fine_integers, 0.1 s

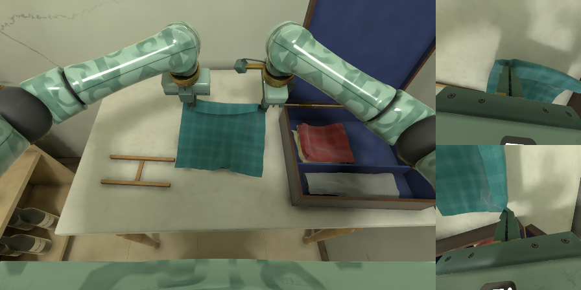R 548 -134 126, 24 -1 -97, 97 -1 24, 2. L 552 75 125, 25 0 -97, -1 -100 0, 2. Base. Head 0 58. Camera 133 0 566, 53 0 -85, 0 -100 0
54802,-13389,12566,20985,20860,2418,164,55198,7490,12516,-31135,156,-3914,207,0,0,0,7,10125

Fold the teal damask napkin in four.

56744,-13341,11127,20899,20775,2732,326,57139,7418,11009,-31116,144,-4153,415,-1,-5,3,13,10125
